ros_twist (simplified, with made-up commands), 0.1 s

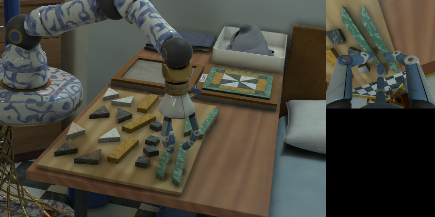R 616 -263 69, 7 1 -100, 60 -80 3, 32, tips 0 -28 145, 19 11 145, -19 11 145. Base. Camera 831 -1498 723, -19 90 -40, 97 24 7

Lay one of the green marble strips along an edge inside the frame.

twist: {linear: {x: 0.001, y: 0.001, z: -0.012}, angular: {x: 0.00, y: 0.00, z: 0.00}}
gripper: {position: 0.022}
thumb: {thumb_x: 0.000, thumb_y: -0.172, thumb_z: 0.069}
index: {index_x: 0.232, index_y: 0.128, index_z: 0.110}
middle: {middle_x: -0.232, middle_y: 0.138, middle_z: 0.110}
cmd_vel: {linear: {x: 0.000, y: 0.000}, angular: {z: 0.00}}
